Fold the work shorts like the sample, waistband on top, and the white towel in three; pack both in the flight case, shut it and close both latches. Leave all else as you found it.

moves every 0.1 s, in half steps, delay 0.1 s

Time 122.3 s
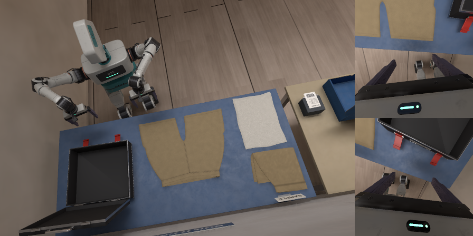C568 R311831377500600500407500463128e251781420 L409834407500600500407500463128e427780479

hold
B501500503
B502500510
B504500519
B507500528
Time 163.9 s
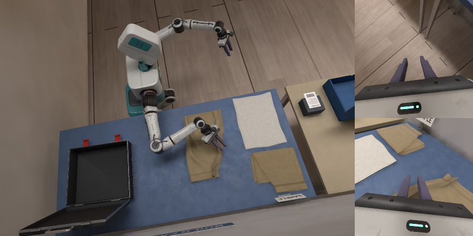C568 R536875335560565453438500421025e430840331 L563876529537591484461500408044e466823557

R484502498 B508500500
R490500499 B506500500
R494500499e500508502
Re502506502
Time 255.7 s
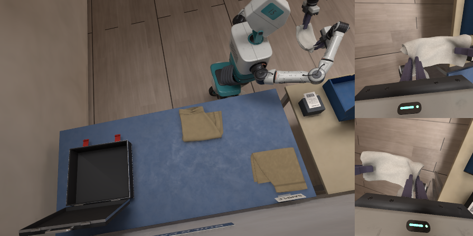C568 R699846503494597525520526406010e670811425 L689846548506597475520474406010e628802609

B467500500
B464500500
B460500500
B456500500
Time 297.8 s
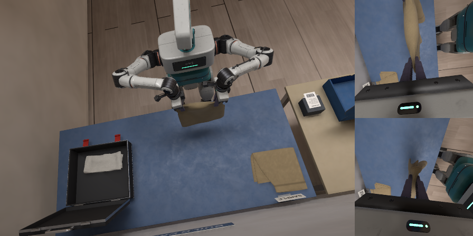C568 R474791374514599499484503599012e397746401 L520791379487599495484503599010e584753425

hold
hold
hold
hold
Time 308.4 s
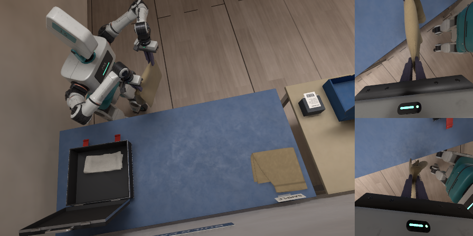C568 R406791403508599512406503535012e344746350 L425791446498599486406503535009e416753524

B500500420
B500500419
B500500419
B500500418
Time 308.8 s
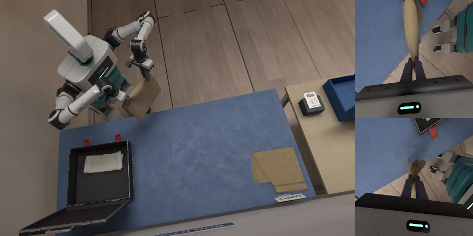C568 R388791382511599510418504557012e315746346 L417791419495599487418503557009e428753497

B500500418
B500500418
B500500420
B500500422
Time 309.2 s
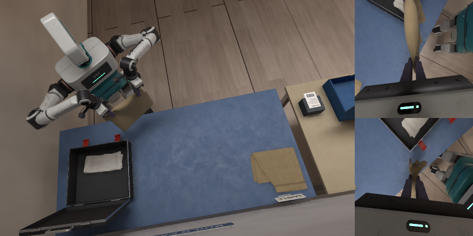C568 R366791366513599507435504576012e286746349 L403791394492599489435503576009e433753467

B500500424
B500500426
B500500429
B500500433
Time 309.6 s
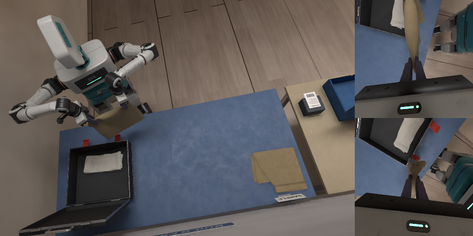C568 R342791357514599503454504589012e261746359 L385791376489599491454503589010e431753439

B500500437
L502498502 B500500442
B500500447
B500500452
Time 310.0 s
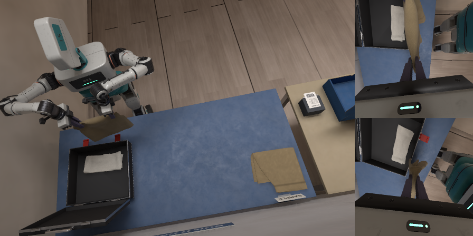C568 R323791354515599501471504596012e243746370 L368791364488599493471503596010e425753419

B500500457
B500500463
B500500470
R502498500 B500500476
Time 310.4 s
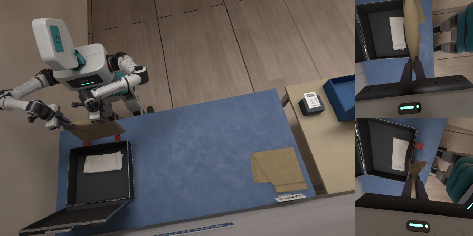C568 R310791354515599499483504598012e233746380 L356791359487599494482503598010e419753406

L502500500 B500500482
B500500488
R502500500 L502500502 B500500494
hold
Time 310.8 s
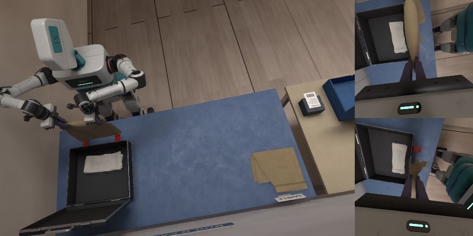C568 R306791354515599498486503599012e230746383 L352791357487599495486503599010e417753402

hold
hold
hold
hold
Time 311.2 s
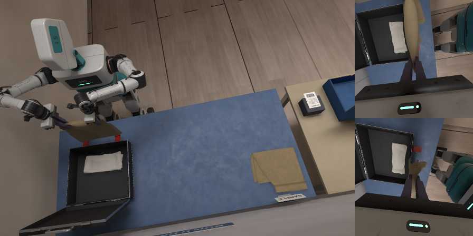C568 R306791354514599499486503599012e230746383 L352791357487599495486503599010e417753402

hold
hold
hold
hold
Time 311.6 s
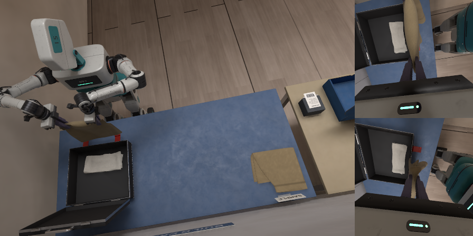C568 R306791354514599499486503599012e230746383 L352791357487599495486503599010e417753402

hold
hold
hold
hold
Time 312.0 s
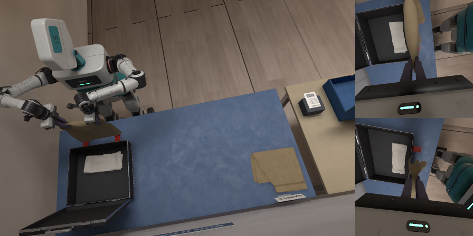C568 R306791354514599499486503599012e230746383 L352791357487599495486503599010e417753402

hold
hold
hold
hold
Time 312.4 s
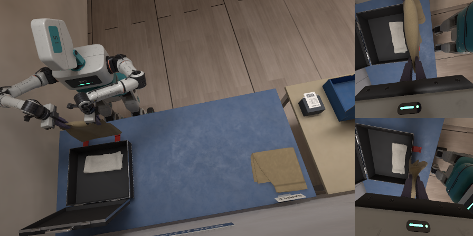C568 R306791354514599499487503599012e230746383 L352791357487599495486503599010e417753402

hold
hold
hold
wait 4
B502500500
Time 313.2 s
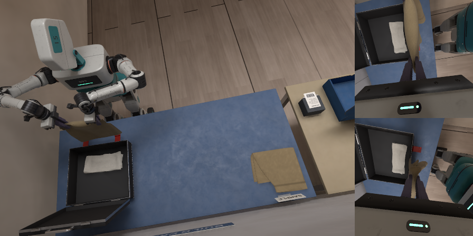C568 R306791354514599499486503599012e230746383 L352791357487599495486503599010e417753402

B511500500
B525500500
B539500500
B548500500
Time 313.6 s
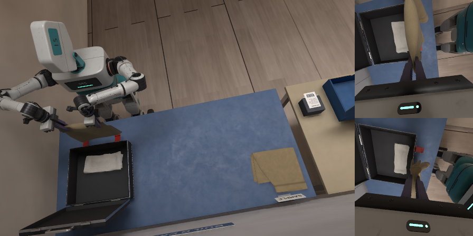C568 R308791341515599498487504599012e231746373 L354791345487599495486504599010e419753392

B548500500
B540500500
B526500500
hold
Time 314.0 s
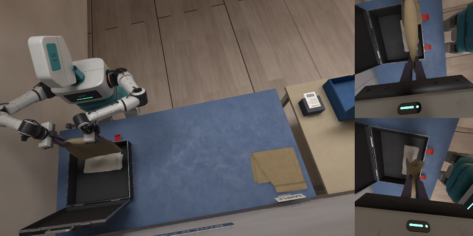C568 R310792325514599499487503599012e233746355 L356792329487599495486503599010e421753374

hold
hold
hold
hold
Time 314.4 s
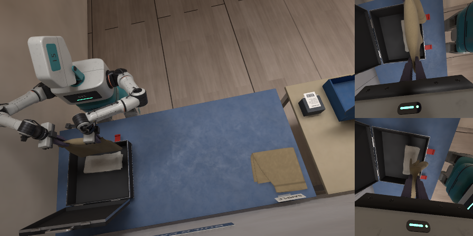C568 R309791327514599498486504599012e233746356 L356791330487599495486504599010e421753375

hold
hold
hold
hold
